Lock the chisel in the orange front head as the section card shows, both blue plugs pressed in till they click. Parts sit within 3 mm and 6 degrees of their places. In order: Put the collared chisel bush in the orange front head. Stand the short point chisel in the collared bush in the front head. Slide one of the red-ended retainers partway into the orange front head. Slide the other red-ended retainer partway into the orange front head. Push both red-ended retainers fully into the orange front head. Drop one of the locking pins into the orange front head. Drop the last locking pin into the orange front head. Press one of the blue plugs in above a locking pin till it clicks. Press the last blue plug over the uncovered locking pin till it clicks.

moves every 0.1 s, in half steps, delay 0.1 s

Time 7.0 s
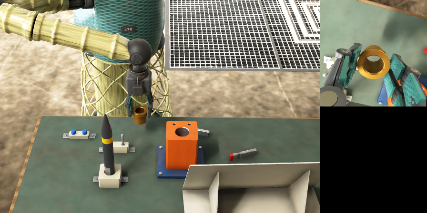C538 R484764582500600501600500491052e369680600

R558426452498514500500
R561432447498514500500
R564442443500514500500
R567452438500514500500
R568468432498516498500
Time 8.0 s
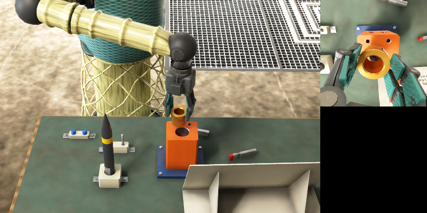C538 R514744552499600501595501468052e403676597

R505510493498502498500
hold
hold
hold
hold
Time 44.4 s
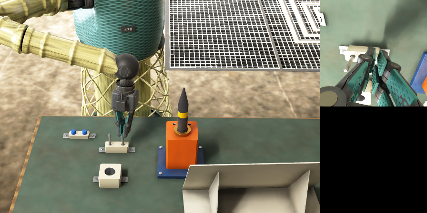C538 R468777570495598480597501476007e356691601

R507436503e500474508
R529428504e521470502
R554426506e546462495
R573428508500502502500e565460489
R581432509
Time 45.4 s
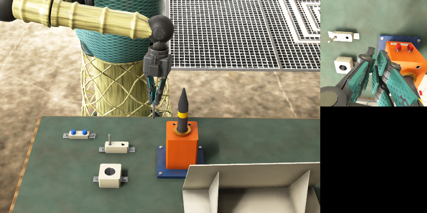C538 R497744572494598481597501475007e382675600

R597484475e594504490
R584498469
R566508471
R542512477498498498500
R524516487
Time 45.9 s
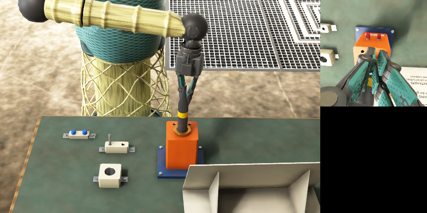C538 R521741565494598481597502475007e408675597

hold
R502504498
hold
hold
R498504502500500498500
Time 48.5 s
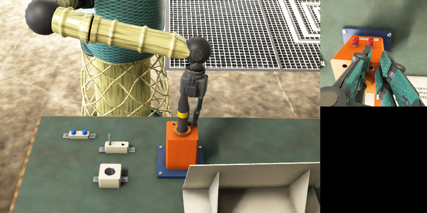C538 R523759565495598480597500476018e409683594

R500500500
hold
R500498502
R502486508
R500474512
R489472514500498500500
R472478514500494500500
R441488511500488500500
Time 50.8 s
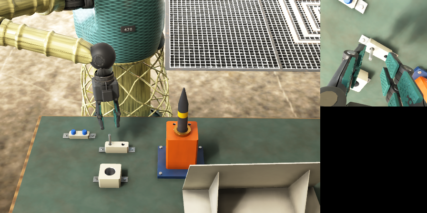C538 R454771571505598480597500524038e336694611

hold
hold
hold
hold
R500516500500500500482
R500534500
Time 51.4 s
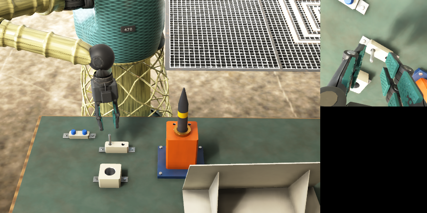C538 R454771571505598480597500524038e336694611

R500542500e503522493
R500536500e503522493
R500522502
hold
hold
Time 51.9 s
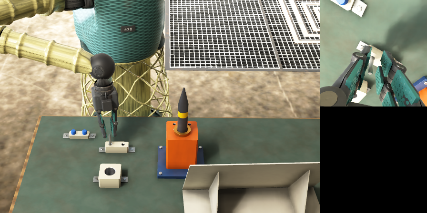C538 R454779571505598480597500524020e337698609

R500498500500500502480
hold
hold
hold
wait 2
R502484500
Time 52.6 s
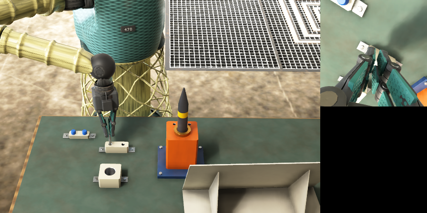C538 R454779571504598480597501524007e337698609

R500468500
R500452502
R506442501
R528436497
R552436494e542472484
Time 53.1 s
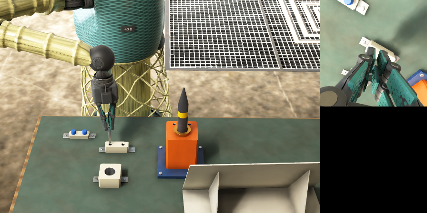C538 R454770571505598480597500524007e337694610

R572440492
R582444492
R588446491
R590446491
R590448491
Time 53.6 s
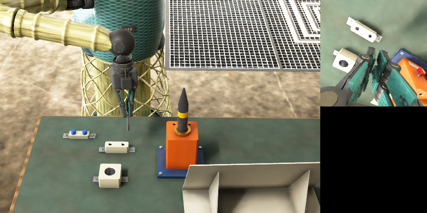C538 R473754568504598480597501524007e354685604

R590452491e582478480
R592458490
R590468491
R582480494
R570494494
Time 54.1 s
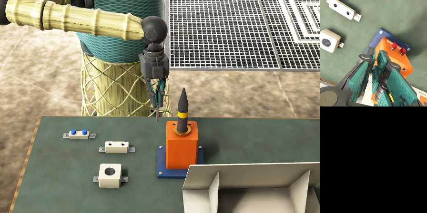C538 R497742565504598480597501524007e377678599

R546506495
R524512497
R508508500
R502502502
hold
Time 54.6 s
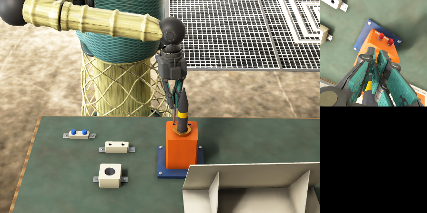C538 R508743564504598480597501524007e388678597

hold
R502504500
R502506500
R502508502
R500510502
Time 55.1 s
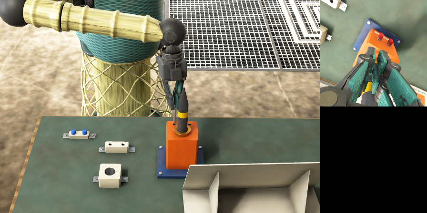C538 R509744564504598480597501524007e388678597

R500512502
R500512500
R500508500
R500504500
hold
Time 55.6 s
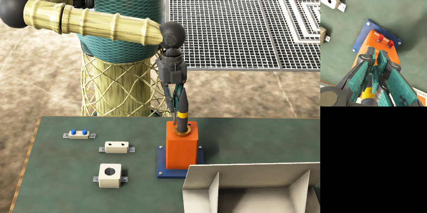C538 R509747565504598480597501524007e388679597

hold
R502512500
R502526500
R500542500
R500550500
R500544500
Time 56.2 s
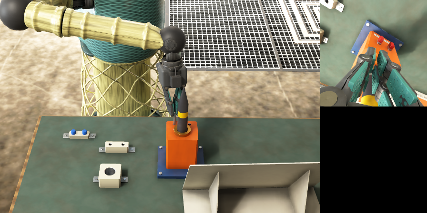C538 R509753564504598480597501524007e389683596

R502534500502500500511e498524492
R502520500
hold
hold
hold
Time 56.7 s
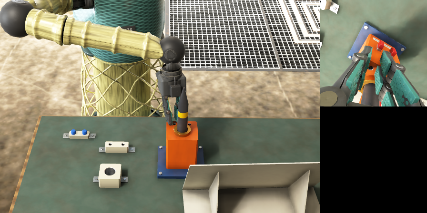C538 R509759564504598481597500524018e389686594

hold
R500488508
R495476515
R483474518
R469482518500504500500
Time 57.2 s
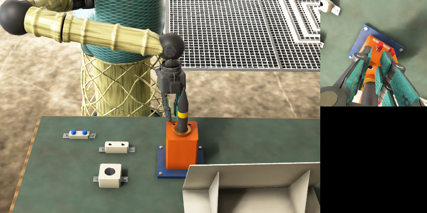C538 R507756567504598480597500524018e387683596

R441500522500512500500
R417514526500516500500
R403524527500518500500
R399530528500518500518e408512520
R399532526500518500500e407520522
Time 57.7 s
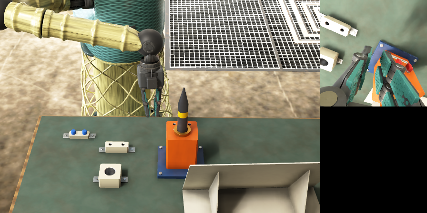C538 R488759573503598479599500512018e372682599

R399532526500520502500
R399534526502520502500
R399534526502518500500
R399536526500518500500
R401536525500520502500e416526539
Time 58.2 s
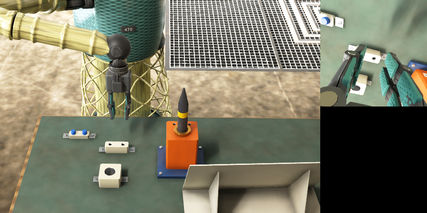C538 R461768580500598479600499495036e347687607

R403536525500520502500e419530542
R407538524500518502500e421532544
R418536520500516502500
R436536517502512502500
R461532510500508502500
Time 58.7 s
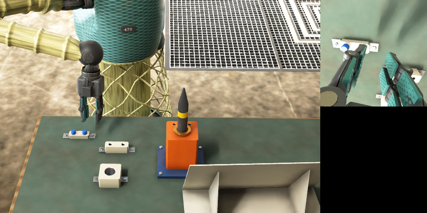C538 R435779587496598480598500478036e322696620

R481524506
R494514503
hold
R500500500
hold
R500502500502500500491
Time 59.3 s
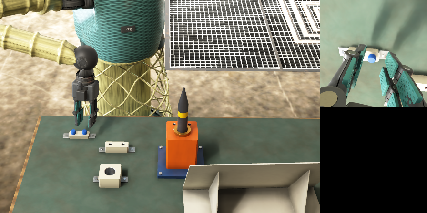C538 R432782587495598479597500476036e321698621

R500516502
R499530504
R498538502
R500534500
R500522502
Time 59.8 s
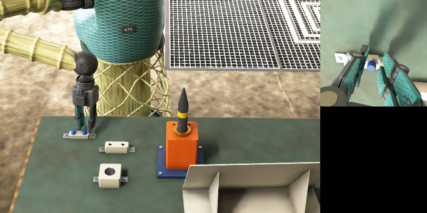C538 R432789588495598480597500476027e321700620

hold
hold
R502498500500502498473
hold
R500500500500500500500
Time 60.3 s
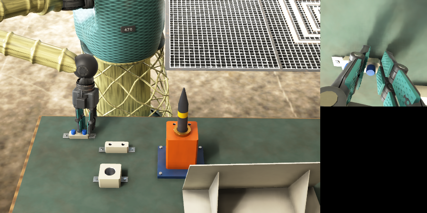C538 R432791588495598480597500476016e321701620

hold
hold
hold
R500484500
R504466499e499490504
R520452498e513480495
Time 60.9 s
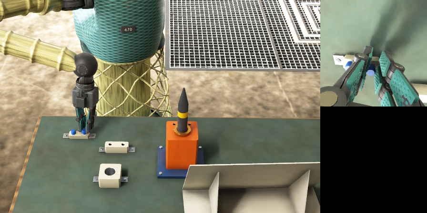C538 R432787588495598480597500476016e321700621

R542446494e533470481
R571444488e562464461
R591448486e582462451
R601454482e592464449
R601456482e593470453
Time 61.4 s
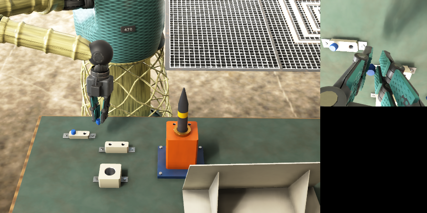C538 R451773584495598480597500476016e338691611

R601456482
R602458480
R602458482
R602458482
R602460482e595482475
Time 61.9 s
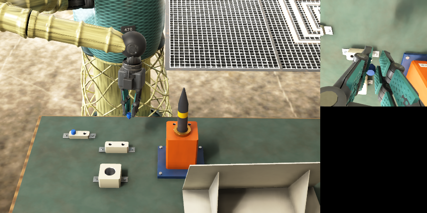C538 R476763580495598481597500476016e359684603

R603462484e595488477
R604466482
R605468475
R604476470
R599486462500498498500
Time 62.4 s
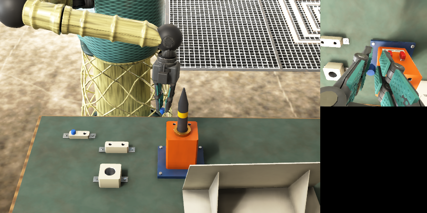C538 R504753574495598481597500476016e386679597

R586496461
R570504462
R546512473
R525516483
R509510492
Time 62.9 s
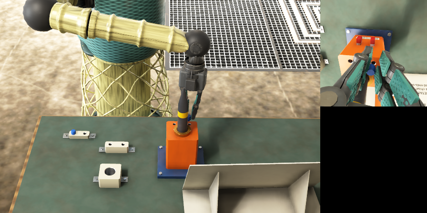C538 R523754565495598481597500476016e408681595

hold
hold
R498504500
R498508498500502500500
R498510498
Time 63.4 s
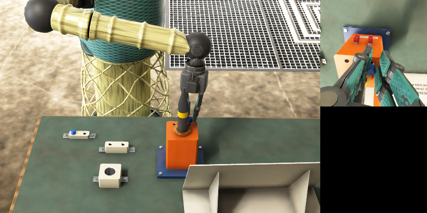C538 R523756564496598480597499476016e408682595

R498512500
R500516500
R500520500
R500524500500500500500
R500528500
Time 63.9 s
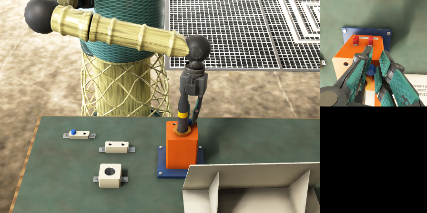C538 R523758564496598479597499476016e408683595

hold
R500520498
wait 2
R500512498
R500504498504500501510
hold
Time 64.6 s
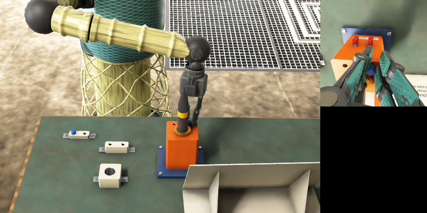C538 R523759564496598479597499476016e408683594

R500502500
hold
hold
hold
R502488508
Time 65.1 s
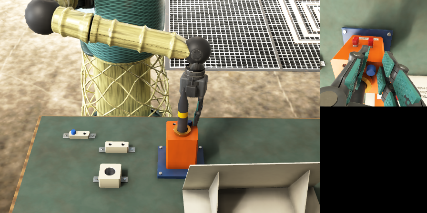C538 R523759564495598480597500476026e409683594

R501474514e494492503
R491468518500498498500
R475474519500496500500
R443486523500492500500
R416496527500488500500
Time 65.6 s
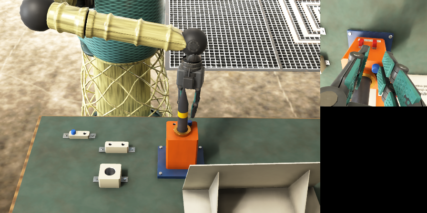C538 R517753569496598480598499479026e401680596

R397506526500486500500
R391514525500486500500
R390522523500484502500
R390524521500484502510e387522518
R392528519502486502500
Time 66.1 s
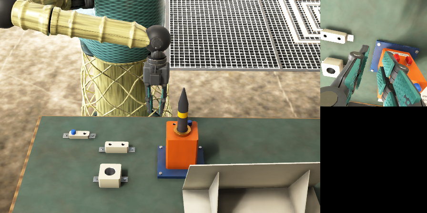C538 R489757576499598478600499493026e371682599

R391532517502486502500
R391532517500486502500
R394532519500486502500
R394532519502486502500e392536543
R393532517500486502500
